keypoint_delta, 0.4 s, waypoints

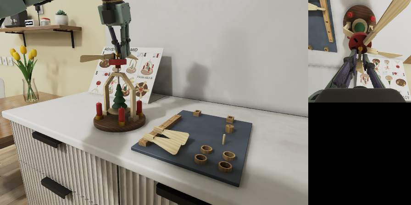R -111 17 670, 11 96 27, -93 0 38, 16. Base. Camera 268, 0 28 96, 100 -2 0

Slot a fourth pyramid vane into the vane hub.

R500495500501500499501500499 B500500500
